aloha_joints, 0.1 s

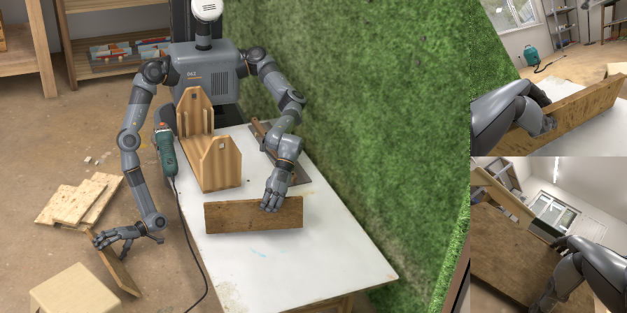R joints 30 35 -84 46 -13 -91 148, 546 -479 65, 30 -73 -62, 19 -59 79, 96, tips 16 -16 119, 30 116 118, 6 117 120, -19 116 116. L joints 71 31 -47 58 71 -50 22, 797 49 414, 4 -38 -92, -95 29 -16, 10, tips 17 -31 124, 25 -58 124, 6 -57 124, -13 -56 121. Torso joints 26. Base. Camera 2218 -427 1711, -78 20 -59, 24 97 1
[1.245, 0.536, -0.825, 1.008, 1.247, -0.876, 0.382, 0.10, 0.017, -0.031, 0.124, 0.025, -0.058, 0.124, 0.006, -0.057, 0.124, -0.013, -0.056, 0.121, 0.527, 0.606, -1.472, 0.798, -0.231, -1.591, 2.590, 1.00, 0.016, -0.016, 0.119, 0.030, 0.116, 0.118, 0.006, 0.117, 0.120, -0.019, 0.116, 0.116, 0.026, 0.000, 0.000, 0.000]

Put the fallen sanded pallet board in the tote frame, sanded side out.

[1.245, 0.534, -0.825, 1.005, 1.248, -0.875, 0.380, 0.00, 0.021, -0.067, 0.107, 0.024, -0.041, 0.117, 0.006, -0.043, 0.117, -0.014, -0.053, 0.120, 0.538, 0.582, -1.522, 0.764, -0.202, -1.605, 2.614, 1.00, 0.016, -0.009, 0.121, 0.029, 0.108, 0.121, 0.006, 0.111, 0.122, -0.019, 0.113, 0.118, 0.027, 0.000, 0.000, 0.000]
